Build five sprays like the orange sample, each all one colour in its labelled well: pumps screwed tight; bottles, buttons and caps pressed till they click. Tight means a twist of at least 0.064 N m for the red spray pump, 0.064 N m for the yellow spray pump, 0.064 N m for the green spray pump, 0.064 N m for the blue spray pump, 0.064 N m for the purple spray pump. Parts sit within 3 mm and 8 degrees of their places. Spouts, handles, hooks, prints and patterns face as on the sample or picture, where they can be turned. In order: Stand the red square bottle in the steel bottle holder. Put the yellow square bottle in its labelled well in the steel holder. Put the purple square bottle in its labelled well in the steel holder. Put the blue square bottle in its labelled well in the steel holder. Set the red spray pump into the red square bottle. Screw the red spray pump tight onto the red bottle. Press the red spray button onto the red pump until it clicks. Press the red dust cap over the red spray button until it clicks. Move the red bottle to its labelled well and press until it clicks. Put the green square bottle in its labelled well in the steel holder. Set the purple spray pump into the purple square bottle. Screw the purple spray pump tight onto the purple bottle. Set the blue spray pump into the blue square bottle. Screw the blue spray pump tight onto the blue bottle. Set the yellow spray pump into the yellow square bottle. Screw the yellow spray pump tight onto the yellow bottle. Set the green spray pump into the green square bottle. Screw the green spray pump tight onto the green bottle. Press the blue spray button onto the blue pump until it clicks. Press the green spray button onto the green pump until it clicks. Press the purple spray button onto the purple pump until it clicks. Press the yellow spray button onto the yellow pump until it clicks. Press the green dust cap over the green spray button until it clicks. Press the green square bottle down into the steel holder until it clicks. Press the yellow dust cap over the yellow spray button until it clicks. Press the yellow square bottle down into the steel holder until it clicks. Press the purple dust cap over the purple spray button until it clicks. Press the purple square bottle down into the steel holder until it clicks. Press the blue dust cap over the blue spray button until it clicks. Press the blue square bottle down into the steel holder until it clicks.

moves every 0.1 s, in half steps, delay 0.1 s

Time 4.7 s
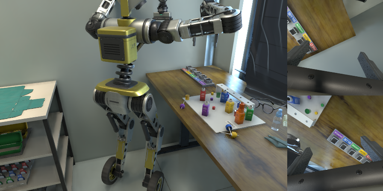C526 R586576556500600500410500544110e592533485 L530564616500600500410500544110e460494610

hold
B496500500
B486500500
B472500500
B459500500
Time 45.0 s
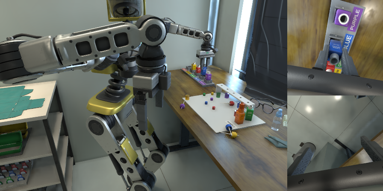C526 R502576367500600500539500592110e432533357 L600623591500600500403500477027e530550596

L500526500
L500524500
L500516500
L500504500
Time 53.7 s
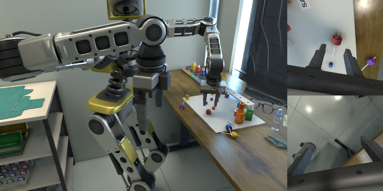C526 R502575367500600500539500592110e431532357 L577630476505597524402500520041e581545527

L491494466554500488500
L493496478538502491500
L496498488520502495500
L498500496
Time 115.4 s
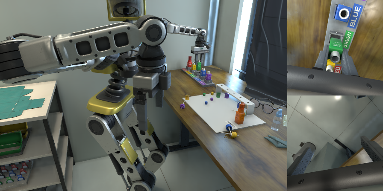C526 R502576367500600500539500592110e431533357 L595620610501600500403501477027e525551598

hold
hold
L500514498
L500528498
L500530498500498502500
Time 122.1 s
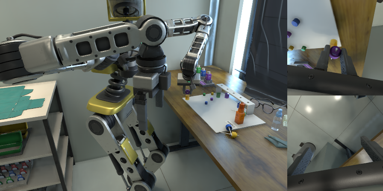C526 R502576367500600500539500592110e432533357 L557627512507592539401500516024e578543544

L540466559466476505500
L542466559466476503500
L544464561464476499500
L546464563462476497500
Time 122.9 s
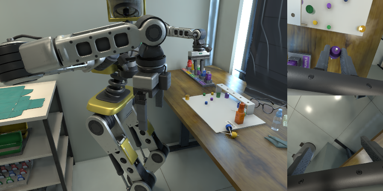C526 R502576367500600500539500592110e432533357 L578609540505598479403500478024e523556598

L573472592451466482500e438550496
L575480592451466478500e458548491
L571492586455468477500e474542489
L565498580461470477500e490536490
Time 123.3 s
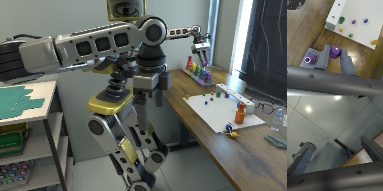C526 R502576367500600500539500592110e432533357 L594604561527581448411500454024e509567597

L552502564471476481500e498530490
L537502547480482487500e502522492
L519500525490490492500
hold
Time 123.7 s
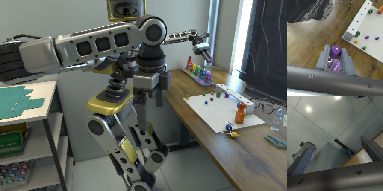C526 R502576367500600500539500592110e432533357 L604604573545565439420500440024e508573595

L502500500
hold
L500502500
L498518498
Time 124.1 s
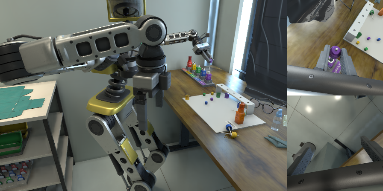C526 R502576367500600500539500592110e432533357 L604604574546565439420500440024e508574595

L498536498
L500546500
L500548502
L500546502e502514494
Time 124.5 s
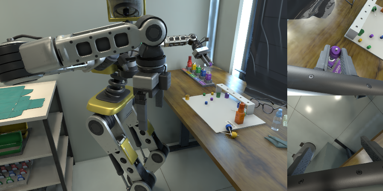C526 R502576367500600500539500592110e432533357 L604612573546565439420500440024e508575595

L500538500e500516492
L500526500
L500514500
L500508500
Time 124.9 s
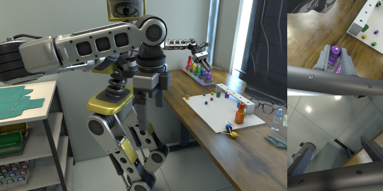C526 R502576367500600500539500592110e432533357 L604619574546565439420500440024e508578593

L500506500
L500508500
L500508500
L500506500
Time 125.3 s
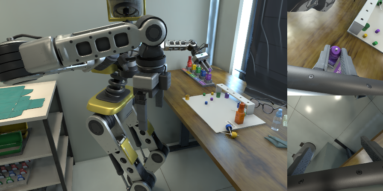C526 R502576367500600500539500592110e432533357 L604620574546565439420500440024e508578593

hold
hold
hold
L500504500
L500506500
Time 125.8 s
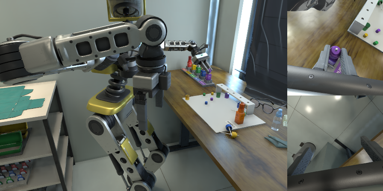C526 R502576367500600500539500592110e432533357 L604621574546565439420500440024e508578593

L500506500
L500504500502500500514
hold
hold
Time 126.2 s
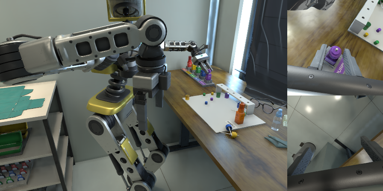C526 R502576367500600500539500592110e432533357 L604622574546565439420501440038e508579593

L500498500
L500498500500496502500
L500502502506468508500e470494503
L502504504512440512500
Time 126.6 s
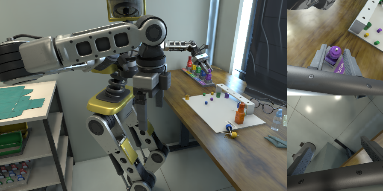C526 R502576367500600500539500592110e432533357 L605622574547566442423500437038e508578593

L500500504512434512500e459446521
L502498502508440512500
L502500500506446512500
L500500502504444514500e508474508
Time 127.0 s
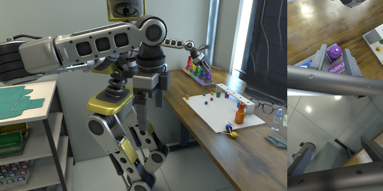C526 R502576367500600500539500592110e432533357 L605622574560575473459500409038e501569597

L500500502501440516500
L500502504501434516500e528508499
L500502504501430518500
L500500506497420520500e566498498
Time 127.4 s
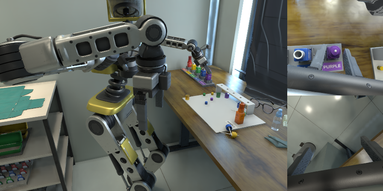C526 R502576367500600500539500592110e432533357 L604623574557582502503500400038e505566598

L500500506491406524500
L498498506487396524500e612434494
L496498504483392521500e615410486
L496502500477392517500
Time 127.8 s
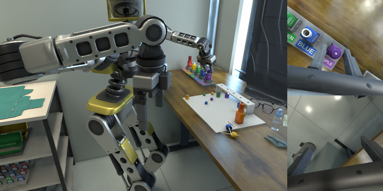C526 R502575367500600500539500592110e432533357 L604622576531591527568499426038e523560597

L498502498474392513500
L498500498472394509500
L498500496472394503500
L498500496472396497500
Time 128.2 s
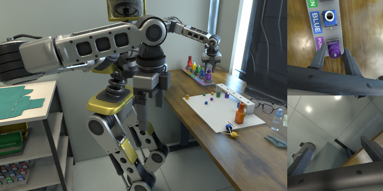C526 R502576367500600500539500592110e432533357 L604623575501598521600499498038e539548593

L498500498474400491500
L500500500478416491500
L502500498486440492482
L500500500494466494500
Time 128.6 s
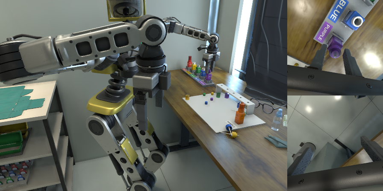C526 R502575367500600500539500592110e432533357 L603623575499600502579500562035e538549593

hold
L500500500498530500500
L500502498500578500500
L500502498500604500500
